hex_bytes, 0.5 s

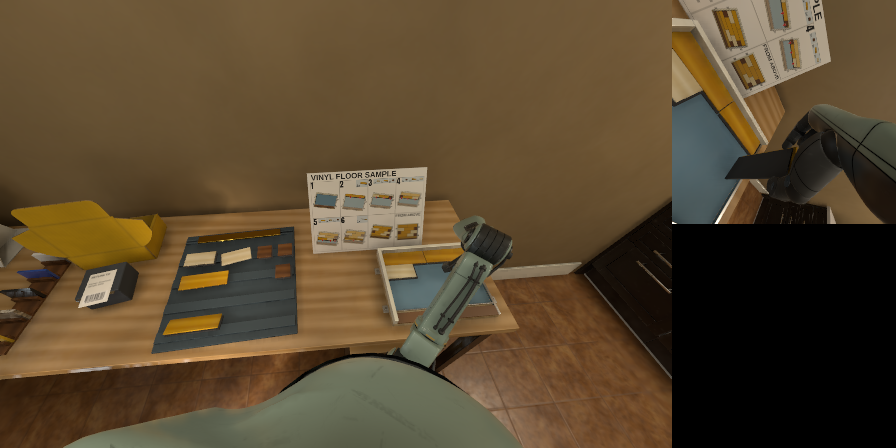R 418 624 448, 56 83 5, -9 0 100, 33, tips 19 20 148, 19 91 150, 8 53 77, -14 51 69. Base. Head 23 49. Camera 1655, 0 75 66, 100 0 0

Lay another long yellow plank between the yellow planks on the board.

90780085E800800800D82800800800800800800800800800800800800800800800800800
